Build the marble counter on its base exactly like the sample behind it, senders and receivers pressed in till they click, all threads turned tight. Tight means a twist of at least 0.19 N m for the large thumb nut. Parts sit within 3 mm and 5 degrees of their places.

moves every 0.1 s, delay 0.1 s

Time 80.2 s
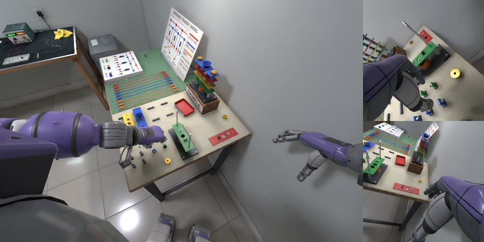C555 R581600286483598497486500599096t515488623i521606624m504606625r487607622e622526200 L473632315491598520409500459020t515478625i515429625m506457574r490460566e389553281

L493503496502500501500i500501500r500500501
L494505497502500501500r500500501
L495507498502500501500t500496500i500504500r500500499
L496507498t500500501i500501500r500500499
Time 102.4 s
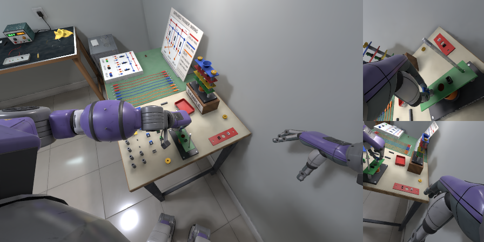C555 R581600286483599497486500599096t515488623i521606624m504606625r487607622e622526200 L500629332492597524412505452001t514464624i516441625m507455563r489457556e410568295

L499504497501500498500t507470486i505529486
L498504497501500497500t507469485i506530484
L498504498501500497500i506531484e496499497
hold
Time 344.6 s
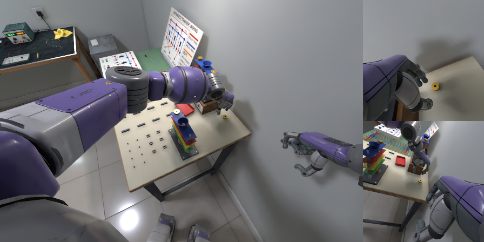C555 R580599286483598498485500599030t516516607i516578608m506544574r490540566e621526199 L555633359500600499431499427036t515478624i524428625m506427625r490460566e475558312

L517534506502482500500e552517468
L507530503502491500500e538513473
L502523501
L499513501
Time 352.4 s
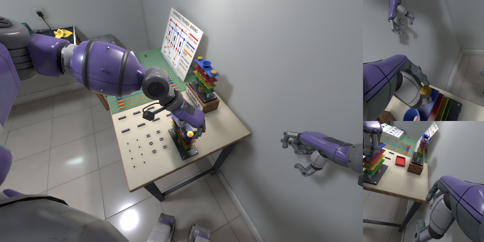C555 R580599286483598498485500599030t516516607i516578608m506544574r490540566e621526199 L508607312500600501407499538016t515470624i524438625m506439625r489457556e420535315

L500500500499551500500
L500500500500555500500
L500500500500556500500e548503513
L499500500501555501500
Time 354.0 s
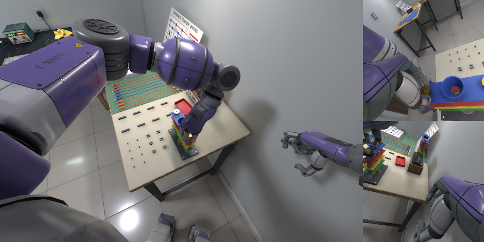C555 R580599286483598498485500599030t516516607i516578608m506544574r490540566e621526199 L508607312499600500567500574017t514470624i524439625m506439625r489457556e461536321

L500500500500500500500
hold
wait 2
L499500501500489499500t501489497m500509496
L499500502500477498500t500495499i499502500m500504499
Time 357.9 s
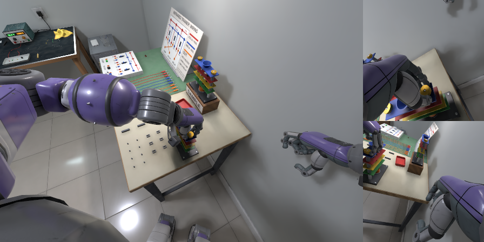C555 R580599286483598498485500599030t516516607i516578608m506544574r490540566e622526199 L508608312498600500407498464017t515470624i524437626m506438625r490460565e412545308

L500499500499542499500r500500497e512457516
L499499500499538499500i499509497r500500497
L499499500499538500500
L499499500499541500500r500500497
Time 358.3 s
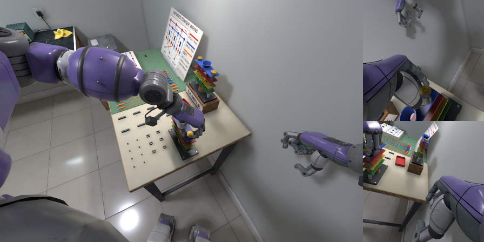C555 R580599286483598498485500599030t516516607i516578608m506544574r490540566e621526199 L508608312499600500403499522016t515470624i524437625m506439625r490460561e418534314

L499499500499544500500
L499499499499549500500r500499497e533509513
L499499499499555500500
L499499500499557501500e548504514
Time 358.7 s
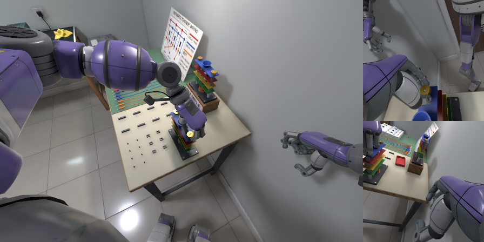C555 R580599286483598498485500599030t516516607i516578608m506544574r490540566e621526199 L509608312500600500429500571016t515470624i524437626m507439625r490459558e426537317

L499499500500557501500t502488497r500499499
L499499500500558500500e552498508
L499499500500557500500
L499499500500557501500r500499499
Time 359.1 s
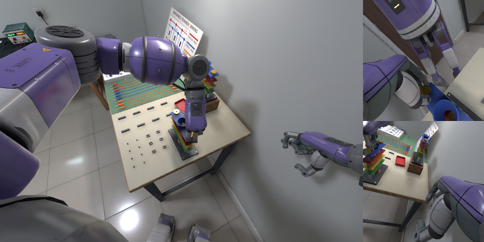C555 R580599286483598498485500599030t516516607i516578608m506544574r490540566e621526199 L508608312500600500503500600016t515470624i524438625m506439625r490458557e446538321

L499499500500552501500e537494501
L499498501500533501500
L499499501500512501500
hold
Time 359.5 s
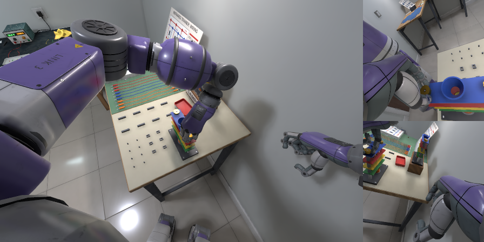C555 R580599286483598498485500599030t516516607i516578608m506544574r490540566e621525199 L508607312499600500567501574017t515470624i524438625m506439625r490457556e461537321

L499499501
L499499501500497500500t501491498i499506499m500505498
L499498501501488499500t501497499i500502499m500501499
L499498502501477498500t500501500i500499500m500499500
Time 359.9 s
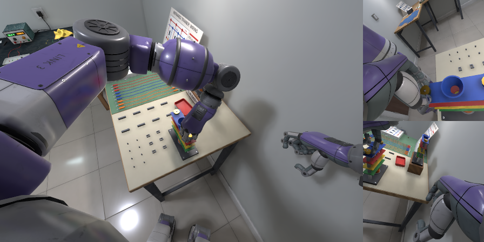C555 R580599286483598498485500599030t516516607i516578608m506544574r490540566e621525199 L508607312499600499567501574017t515470624i524438626m506439625r490457556e461537321

L498498502501463499500t501501500i500499500m500499500e472501500
L499499501500453499500t501502500i500498500m500499500
L500499500500446499500t500503500i500497500m500499499e456503497
L500500500499442499500t500503500i500496500m500499499
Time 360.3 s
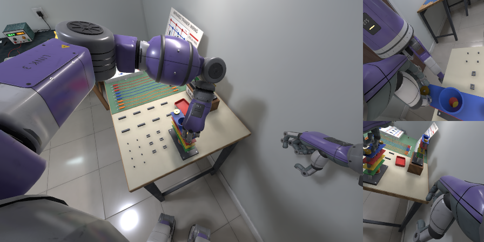C555 R580599286483598498485500599030t516516607i516578608m506544574r490540566e621526199 L508607313500600501519499598022t515472624i524436626m507434626r490457556e447538321

L500500501499440499500t500501500m500500499e447500491
L500500500499439499500i500499500m500500499
L500499500499440499500e451493485
L500499500500441499500
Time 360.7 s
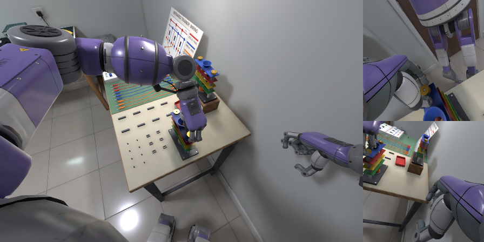C555 R580599286483598498485500599030t516516607i516578608m506544574r490540566e621525199 L508607312499600501440499580026t515474624i524433626m507433625r490457556e427537317

L500499500500449499500m500502500
L501499499499456498500
L501499499499460498500
L501499498499462498500e482512488
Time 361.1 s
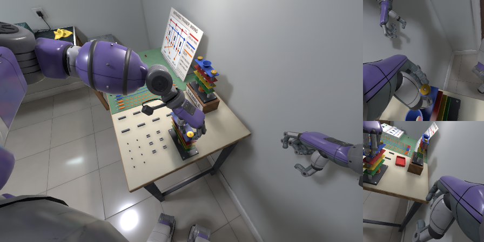C555 R580599286483598498485500599030t516516607i516578608m506544574r490540566e621526199 L508607313499600501403499524026t515474624i524433626m507434625r490457556e416533313

L501499498500461498500e482532484
L500500500500460499500m500498500r500502504e487544483
L500500501500453500500r500502505
L500500501500446500500m500498500r500502506
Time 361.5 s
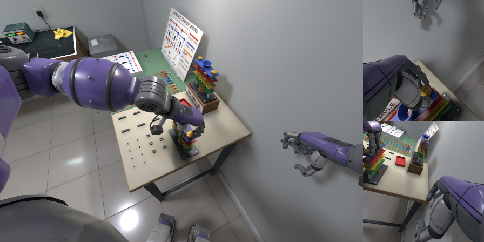C555 R580599286483598498485500599030t516516607i516578608m506544574r490540566e622525199 L508607312500600499405499469026t515474624i524433626m507434625r490458558e412547307

L501498501501441499500r500501505
L501499501501445499500r500501505
L501499500501464500500
L500500500501486501500r500500502
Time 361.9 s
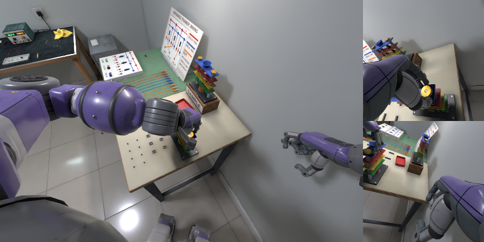C555 R580599286483598498485500599030t516516607i516578608m506544574r490540566e621525199 L508607312501600500454500411026t515474624i524433626m507433625r490460565e423560308

hold
hold
L500502499500502501500i500504500m500503500
L501502498499505501500i500506500m500505500
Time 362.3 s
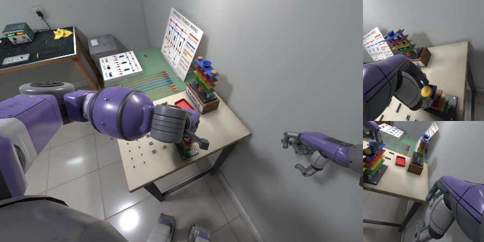C555 R580599286483598498485500599030t516516607i516578608m506544574r490540566e621525199 L508607312501600500458501409026t515474624i524433626m507433625r490460566e424561308

L501502498499513501500i500506500
L500501500500522500500i499506500m500505500
L499501500500534500500i499507500m499500500
L499501499499544500500t500496499i499503499m499501499
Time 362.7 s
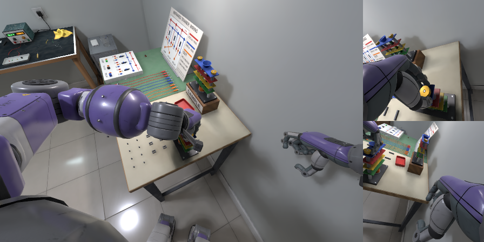C555 R580599286483598498485500599030t516516607i516578608m506544574r490540566e621525199 L508607312500600500439500421021t515474624i524439626m507438625r490460566e417556307

L499501498499550500500t501491498i499505497m500503498r500500498e478467499
L498500499499549500500t501486496i498508496m500506497r500500497e488463505
L499499499499546499500t501488497r500500497
L499499500499543499500t500490498i498509497m500507498r500500497
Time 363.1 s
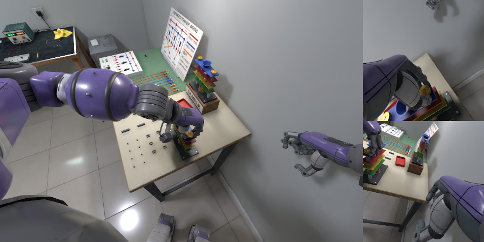C555 R580599286483598498485500599030t516516607i516578608m506544574r490540566e621526199 L508608312498600500403498478017t516470623i524438626m506438625r490460563e412543309

L499499500499542499500r500500497
L499499500499543500500r500500497
L499499500499545500500r500500497
L500499500499548500500m500507497r500499497
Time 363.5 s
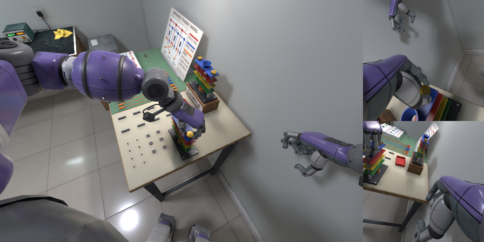C555 R580599286483598498485500599030t516516607i516578608m506544574r490540566e621526199 L508608312499600500407499537016t515469624i524438626m506438625r490460560e418540313

L500499500499552500500
L499499500499556500500e545504516
L500499500499558500500i499509497r500499499
L500499500500557500500e551498512
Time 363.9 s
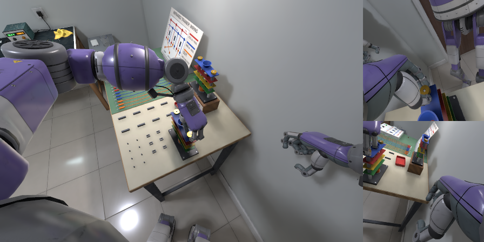C555 R580599286483598498485500599030t516516607i516578608m506544574r490540566e621526199 L508608312500600500458500591016t515469624i524438626m506438625r490459557e436543319

L500499499500557500500e551494509
L499499500500558500500t501490497r500499499e550489507
L500499500500557501500
L500499500500549501500t501491497i498506498m500506497
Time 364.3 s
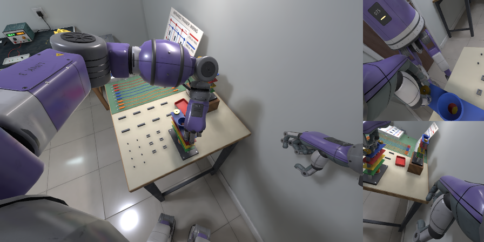C555 R580599286483598498485500599030t516516607i516578608m506544574r490540566e621526199 L508608312500600499538501593016t515470624i524439625m506438625r490457556e455540321

L500499500500527500500t501489497i498507498
L499499500501510500500t500491497i499506498
Lt500492498m500504498
Li499505499
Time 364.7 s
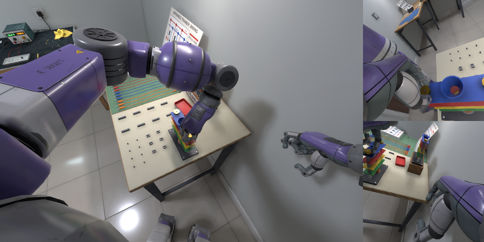C555 R580599286483598498485500599030t516516607i516578608m506544574r490540566e621526199 L508608312500600500567500574017t516471624i524439625m506439625r490457556e459540321

L500498501500495500500t500495499i499503499m500502499
L500498501500487500500t500499500i500501500m500501500e493497501
L500498501500475500500t500501500i500499500m500499500
L500498501500462500500t501502500i500499500
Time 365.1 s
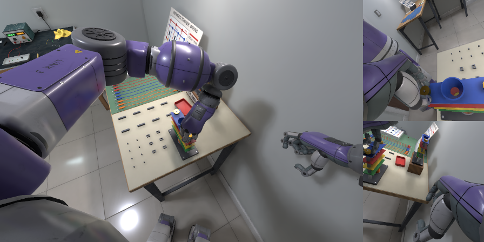C555 R580599286483598498485500599030t516516607i516578608m506544574r490540566e621525199 L508607312499600500558500582018t514471624i525439626m506437625r490457556e457539321

L500499500500453499500t501502500i499498500m500499499e465504498
L500500500500446499500t501503500i499498499m500498499
L500500500500444500500t500501500e452501493
L500501500500442500500
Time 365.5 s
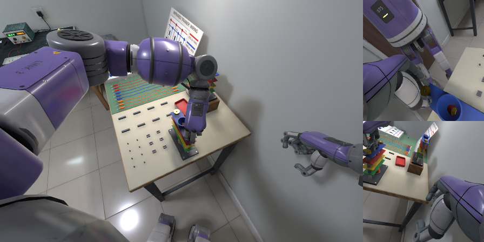C555 R580599286483598498485500599030t516516607i516578608m506544574r490540566e621526199 L508607313499600501492499600024t516474624i524436625m506434625r490457556e440541320

L500500500500442499500e449497487
L500500500500442499500
L499500500500444499500
L500500500500450499500e467489487
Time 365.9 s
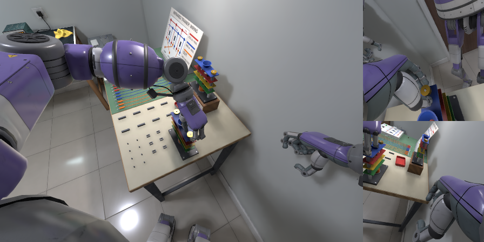C555 R580599286483598498485500599030t516516607i516578608m506544574r490540566e621526199 L508607313498600500421498562025t515474624i524434625m506434624r490457556e421539315

L500500499500456499500i500501500
L500500498500459499500e480506488
L500500498500460499500e482526484
L500500499500459499500i500498500m500499500r500501502e487539482
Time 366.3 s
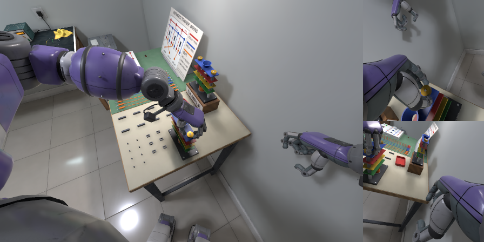C555 R580599286483598498485500599030t516516607i516578608m506544574r490540566e621525199 L508607312499600500400499504024t515474624i524435625m506434624r490457556e412541310

L500500500501453500500m500499501r500501505e496544483
L500501501501447500500m500499501r500502506
L501500501501442500500r500501506
L501499500501442500500r500501505
